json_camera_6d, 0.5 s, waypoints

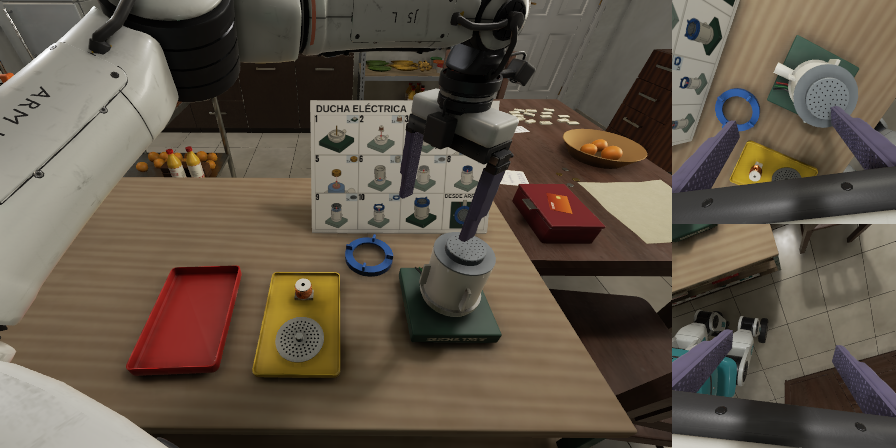R 391 96 51, 0 76 65, 89 30 -34, 128. L 158 -24 495, 0 76 65, 56 54 -63, 118. Base. Head 27 41. Camera 509, 0 -76 -66
{"right": {"position": [0.391, 0.096, 0.051], "rotation": [0.453, -0.584, 0.674, 0.891, 0.296, -0.343], "gripper": 0.128}, "left": {"position": [0.158, -0.024, 0.495], "rotation": [0.831, -0.363, 0.422, 0.556, 0.545, -0.627], "gripper": 0.118}, "base": [0.000, 0.000, 0.000], "head": [0.470, 0.714]}

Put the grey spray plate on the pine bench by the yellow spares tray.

{"right": {"position": [0.391, 0.096, 0.051], "rotation": [0.453, -0.584, 0.673, 0.891, 0.297, -0.342], "gripper": 0.128}, "left": {"position": [0.204, 0.015, 0.469], "rotation": [0.979, -0.133, 0.154, 0.203, 0.638, -0.743], "gripper": 0.118}, "base": [0.000, 0.000, 0.000], "head": [0.470, 0.714]}
